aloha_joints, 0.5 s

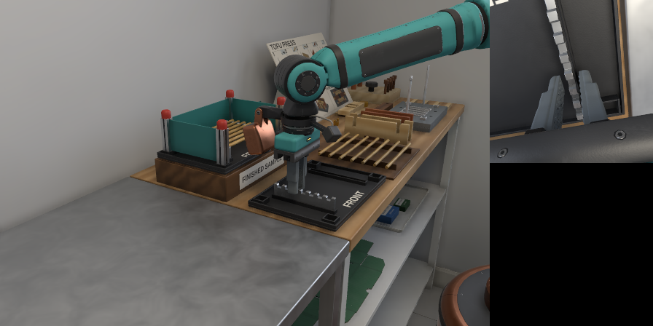R joints -59 12 92 0 76 48, 434 608 48, 0 0 -100, -19 98 0, 19. Base. Camera -117 1295 439, 67 -65 -36, -70 -71 -1
[-1.022, 0.207, 1.605, -0.002, 1.326, 0.832, 0.17, 0.000, 0.000, 0.000]

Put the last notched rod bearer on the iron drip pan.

[-0.957, 0.140, 1.649, -0.001, 1.351, 0.977, 0.21, 0.000, 0.000, 0.000]
